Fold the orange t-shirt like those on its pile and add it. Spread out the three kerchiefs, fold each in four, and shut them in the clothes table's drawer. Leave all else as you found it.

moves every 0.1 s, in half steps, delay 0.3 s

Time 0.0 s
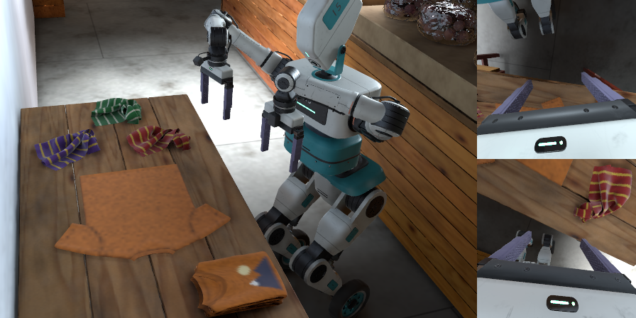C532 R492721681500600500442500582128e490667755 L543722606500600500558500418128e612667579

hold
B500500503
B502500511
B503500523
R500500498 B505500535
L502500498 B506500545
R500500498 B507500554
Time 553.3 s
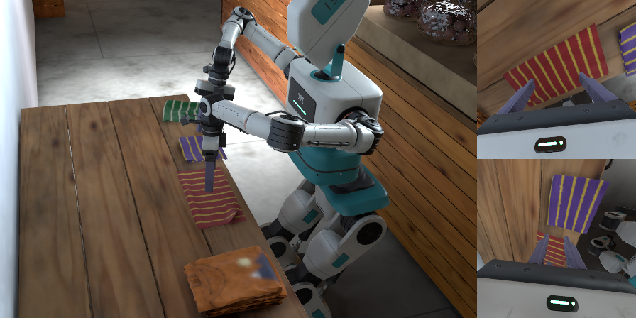C532 R484736670481594472591527530039e511665762 L491749615500600500503500600116e539671558

L498532500
L498532500
L500532500498502502500
L500532500
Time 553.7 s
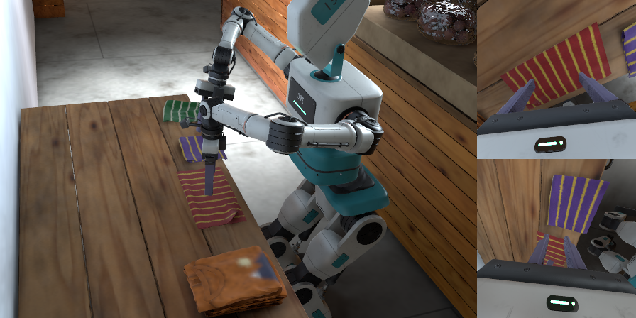C532 R484736670481594472591527530039e511665762 L491754615500600500503500600116e539674558

L498532500
L498528500
L500516500
L500506500
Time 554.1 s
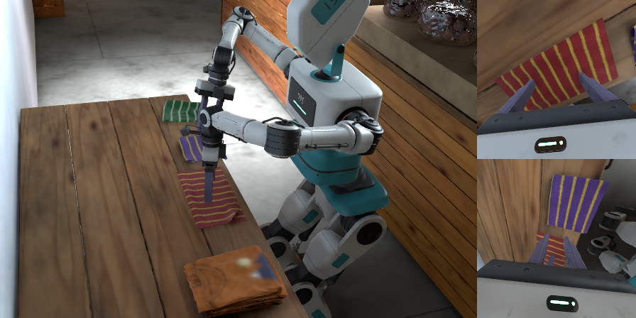C532 R484736670481594472591527530039e511665762 L491760615499600499504501600116e538676558

hold
hold
hold
L500502500
L500504500
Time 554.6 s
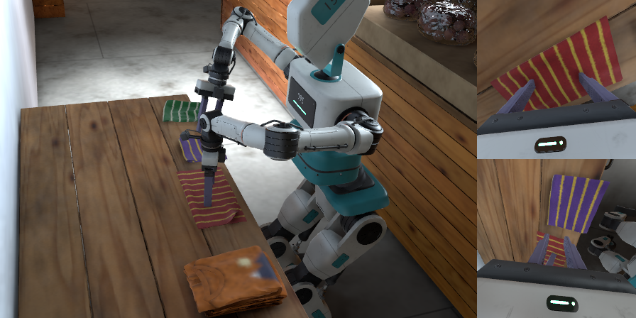C532 R484736670481594472591527530039e511665762 L491763615499600499504501600116e537678558

L500504500
L500504500
L500506500
L500506498
R500502500 L500506498500506498500
L498506496500512498500
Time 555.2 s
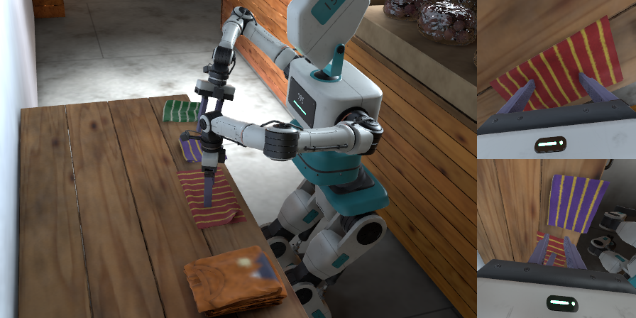C532 R484736670481594472591527530039e511665762 L491764615499600500504500600116e537678558

L496504496500516500500
L494504496500522500500
L492506497500526500500
L490504497500528500500
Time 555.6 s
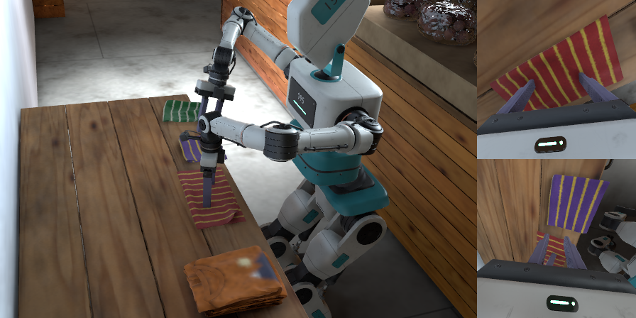C532 R484737670481594472591527530039e511665762 L490764615500600500508500600116e537679558

L490504497500530500500
L488506497500532500500
L488506495500534500500
L488506495500536500500
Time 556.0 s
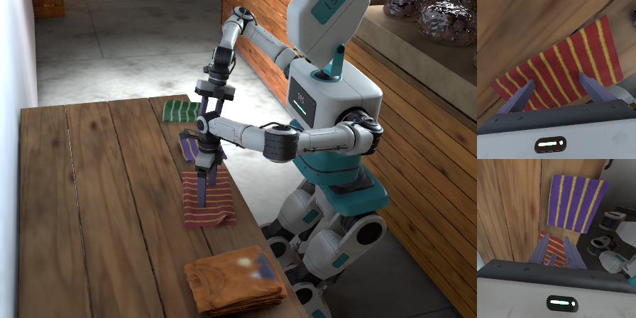C532 R484737670481594472591527530039e511666762 L489764614500600500525500597116e537680558

L488506497500538500500
L488504499500538500500
L488506503500538500500
L487506507500540500500
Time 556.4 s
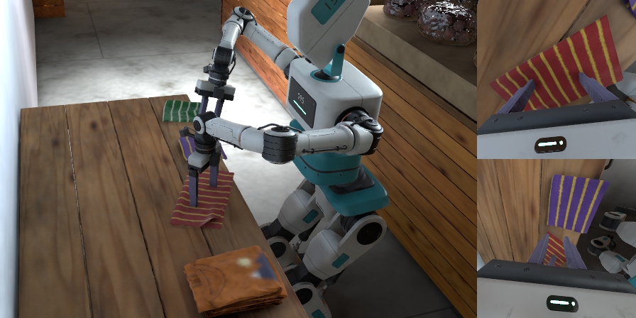C532 R484737670481594472591527530039e511665762 L486764613500600500551500586116e536681559

L487506509500540500500
L487506511500540500500
L489504513500540500500
L493506513500538500500
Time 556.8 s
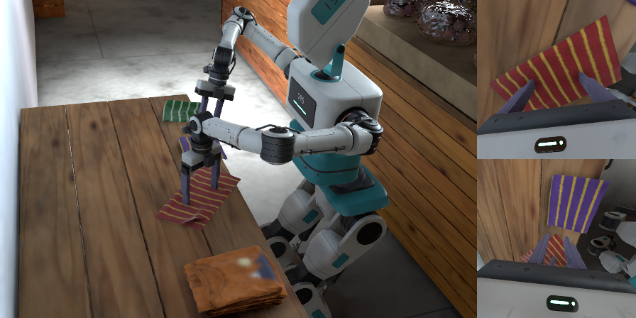C532 R484737670481594472591527530039e511665762 L483764614500600500574500568116e534683561

L497506514500538500500
L499506514500536500500
L499506514500534500500
L501506512500534500500
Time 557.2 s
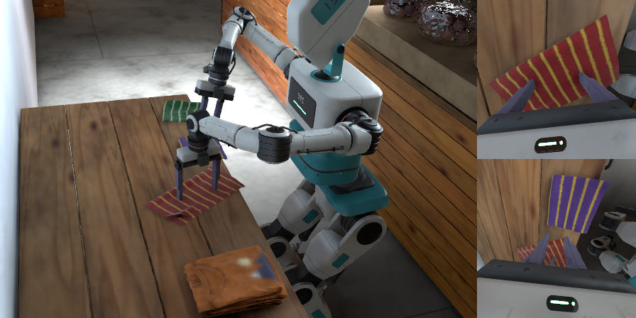C532 R484737670481594472591527530039e511665762 L481764616500600500588500548116e533684563

L501506510500532500500
L503506508500530500500
L502504506500526500500
L502506506500524500500
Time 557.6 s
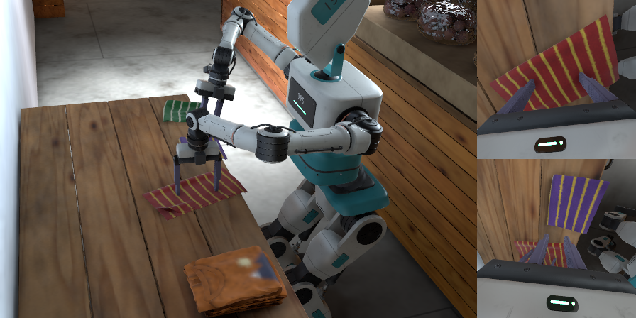C532 R484737670481594472591527530039e511665762 L481764619500600500598500521116e532685566

L502506504500522500500
L502504502500518500500
L502506500500510500500
hold
